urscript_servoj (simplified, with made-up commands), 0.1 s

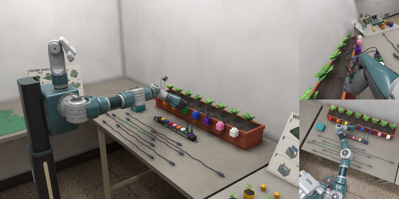R joints 86 -4 -107 38 -146 83 -9, 812 -50 139, 85 -8 -52, -9 -100 1, 17, tips 17 25 107, 17 69 107, 6 44 72, -10 41 64, -22 39 59. Torso joints 626. Base. Camera -342 -1390 836, 51 78 -35, 83 -56 -4
servoj([1.5077, -0.0717, -1.8668, 0.6644, -2.5398, 1.4469, -0.1610])
rq_move(210)
set_thumb([0.017, 0.025, 0.107])
set_index([0.017, 0.069, 0.107])
set_middle([0.006, 0.044, 0.072])
set_ring([-0.010, 0.041, 0.064])
set_little([-0.022, 0.039, 0.059])
set_torso([0.626])
set_base([0.000, 0.000, 0.0000])

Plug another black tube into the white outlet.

servoj([1.5386, -0.0244, -1.8621, 0.7790, -2.5343, 1.5051, -0.1376])
rq_move(211)
set_thumb([0.017, 0.024, 0.107])
set_index([0.017, 0.070, 0.107])
set_middle([0.006, 0.043, 0.074])
set_ring([-0.010, 0.040, 0.065])
set_little([-0.021, 0.039, 0.059])
set_base([0.000, 0.000, 0.0004])
